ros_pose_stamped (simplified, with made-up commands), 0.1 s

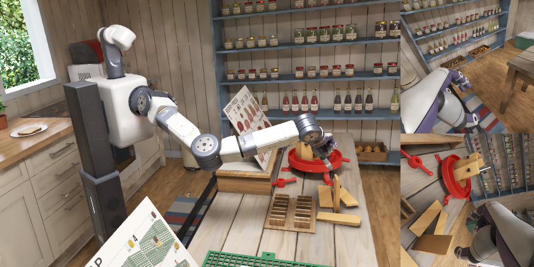R 412 -761 190, 33 -35 -88, 80 60 6, 37, tips 15 12 124, 15 82 125, 6 44 74, -10 41 66, -22 39 59. L 520 316 212, 20 -46 -86, -97 -20 -12, 53, tips 15 -13 124, 24 -81 126, 7 -81 125, -10 -40 66, -21 -39 60. Base. Camera -622 -1339 744, 59 73 -34, 75 -66 -11
right_pose: {position: {x: 0.4121, y: -0.7611, z: 0.1899}, orientation: {x: 0.439, y: 0.863, z: -0.086, w: 0.234}}
right_gripper: {position: 0.0366}
right_thumb: {thumb_x: 0.0150, thumb_y: 0.0115, thumb_z: 0.1245}
right_index: {index_x: 0.0151, index_y: 0.0823, index_z: 0.1254}
right_middle: {middle_x: 0.0064, middle_y: 0.0439, middle_z: 0.0740}
right_ring: {ring_x: -0.0098, ring_y: 0.0406, ring_z: 0.0657}
right_little: {little_x: -0.0217, little_y: 0.0392, little_z: 0.0591}
left_pose: {position: {x: 0.5202, y: 0.3163, z: 0.2124}, orientation: {x: 0.740, y: -0.620, z: 0.234, w: 0.116}}
left_gripper: {position: 0.0530}
left_thumb: {thumb_x: 0.0152, thumb_y: -0.0127, thumb_z: 0.1244}
left_index: {index_x: 0.0238, index_y: -0.0805, index_z: 0.1255}
left_middle: {middle_x: 0.0065, middle_y: -0.0808, middle_z: 0.1252}
left_ring: {ring_x: -0.0096, ring_y: -0.0404, ring_z: 0.0661}
left_little: {little_x: -0.0214, little_y: -0.0389, little_z: 0.0598}
base: {forward: 0.0000, left: 0.0000, turn_left: 0.000}

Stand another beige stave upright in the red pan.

right_pose: {position: {x: 0.4026, y: -0.7755, z: 0.1841}, orientation: {x: 0.414, y: 0.873, z: -0.108, w: 0.234}}
right_gripper: {position: 0.0365}
right_thumb: {thumb_x: 0.0152, thumb_y: 0.0118, thumb_z: 0.1245}
right_index: {index_x: 0.0152, index_y: 0.0817, index_z: 0.1254}
right_middle: {middle_x: 0.0064, middle_y: 0.0439, middle_z: 0.0741}
right_ring: {ring_x: -0.0099, ring_y: 0.0404, ring_z: 0.0652}
right_little: {little_x: -0.0215, little_y: 0.0392, little_z: 0.0592}
left_pose: {position: {x: 0.5202, y: 0.3162, z: 0.2122}, orientation: {x: 0.740, y: -0.620, z: 0.234, w: 0.116}}
left_gripper: {position: 0.0531}
left_thumb: {thumb_x: 0.0144, thumb_y: -0.0125, thumb_z: 0.1244}
left_index: {index_x: 0.0238, index_y: -0.0807, index_z: 0.1255}
left_middle: {middle_x: 0.0065, middle_y: -0.0812, middle_z: 0.1252}
left_ring: {ring_x: -0.0097, ring_y: -0.0405, ring_z: 0.0656}
left_little: {little_x: -0.0216, little_y: -0.0388, little_z: 0.0594}
base: {forward: -0.0001, left: -0.0001, turn_left: 0.000}
